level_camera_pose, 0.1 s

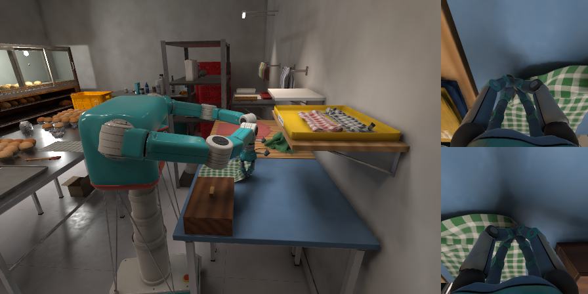R 119 524 957, -1 100 0, -78 -1 -63, 0, tips 0 -4 119, 5 0 123, 0 9 124, -8 0 124. L 133 526 1127, -1 100 1, 63 1 -78, 1, tips 0 7 123, 9 0 123, 0 -7 123, -11 0 123. Base. Camera 567, -1 38 93, 100 2 0
R530631489499600500422499437000t500500500i500500500m500500500r500500500 L533631532499600501563501422001t500500500i500500500m500500500r500500500 B500500500

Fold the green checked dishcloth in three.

R529629489499600500422499437000t500520483i463500461m500459459r541500456 L533629532499600501563501422000t500471475i460500460m500539460r541500461
